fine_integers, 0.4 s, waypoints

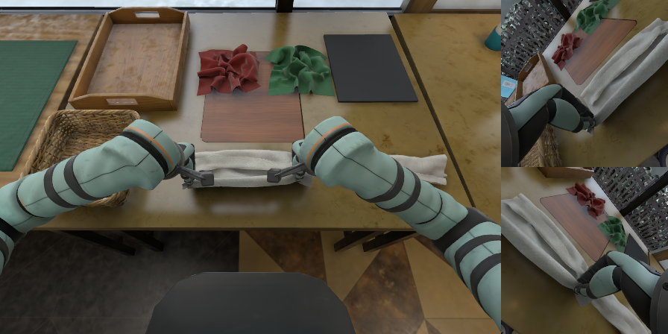R 390 -98 76, -19 0 -98, 98 0 -19, 0, tips 10 31 105, 15 42 105, 3 42 106. L 383 126 76, -20 0 -98, -98 0 20, 0, tips 12 -30 105, 15 -40 105, 4 -40 105. Base. Head 0 52. Camera 163 0 543, 46 0 -89, 0 -100 0
38985,-9752,7587,-21167,-21236,2073,0,1030,3145,10501,1505,4234,10536,295,4170,10554,38332,12604,7632,21147,-21190,-2108,0,1219,-3034,10507,1543,-4037,10469,394,-3987,10518,0,0,0,5,8992

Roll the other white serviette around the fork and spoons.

41355,-9793,8871,-20703,-20764,2940,12,1432,4818,9940,1663,3087,10073,415,3682,10300,40788,12642,8866,20681,-20710,-2960,0,1442,-4670,9908,1629,-3048,10030,414,-3575,10334,8,-4,-2,-11,8988
